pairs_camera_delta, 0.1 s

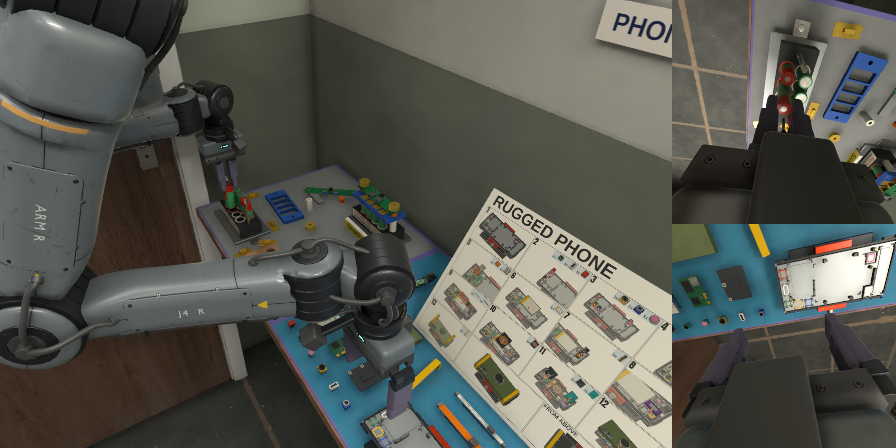R 55 221 654, 2 80 60, 51 51 -69, 94. L -258 -99 1097, 1 80 60, 86 -32 40, 17. Base. Camera 1497, -2 -80 -60

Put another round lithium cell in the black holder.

R: position x=+0 y=+0 z=+0 | L: position x=+1 y=+7 z=+5 grip=-4 | base forward=+0 left=+0 turn_left=+0.0
